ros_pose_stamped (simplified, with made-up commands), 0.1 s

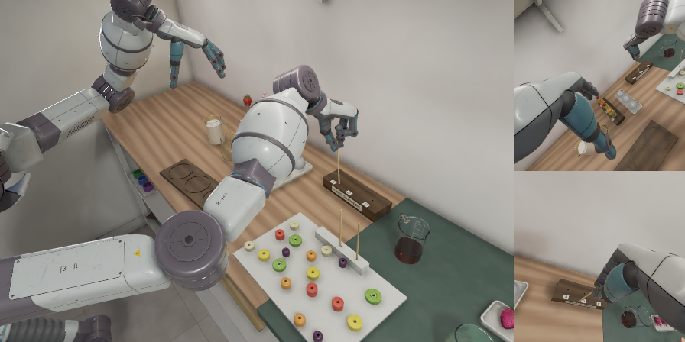R 1013 17 215, 8 0 -100, 100 0 8, 0, tips 21 44 154, 25 64 155, 8 54 86. L 689 274 398, 0 0 -100, -100 0 0, 119, tips 21 14 152, 30 -130 154, 6 -130 154. Base. Camera 584 -700 756, 19 78 -60, 94 -32 -11
right_pose: {position: {x: 1.0131, y: 0.0169, z: 0.2150}, orientation: {x: 0.705, y: 0.708, z: 0.029, w: 0.031}}
right_gripper: {position: 0.0000}
right_thumb: {thumb_x: 0.0208, thumb_y: 0.0441, thumb_z: 0.1540}
right_index: {index_x: 0.0251, index_y: 0.0639, index_z: 0.1548}
right_middle: {middle_x: 0.0085, middle_y: 0.0542, middle_z: 0.0858}
left_pose: {position: {x: 0.6890, y: 0.2736, z: 0.3983}, orientation: {x: -0.707, y: 0.707, z: 0.001, w: 0.001}}
left_gripper: {position: 0.1190}
left_thumb: {thumb_x: 0.0215, thumb_y: 0.0137, thumb_z: 0.1519}
left_index: {index_x: 0.0299, index_y: -0.1296, index_z: 0.1536}
left_middle: {middle_x: 0.0058, middle_y: -0.1301, middle_z: 0.1545}
base: {forward: 0.0000, left: 0.0000, turn_left: 0.000}

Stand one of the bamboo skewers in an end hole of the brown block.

right_pose: {position: {x: 1.0409, y: 0.0517, z: 0.2121}, orientation: {x: 0.705, y: 0.707, z: 0.034, w: 0.036}}
right_thumb: {thumb_x: 0.0213, thumb_y: 0.0498, thumb_z: 0.1518}
right_index: {index_x: 0.0248, index_y: 0.0646, index_z: 0.1543}
right_middle: {middle_x: 0.0085, middle_y: 0.0542, middle_z: 0.0857}
left_pose: {position: {x: 0.6890, y: 0.2737, z: 0.3981}, orientation: {x: -0.707, y: 0.707, z: 0.000, w: 0.000}}
base: {forward: 0.0001, left: -0.0002, turn_left: 0.000}
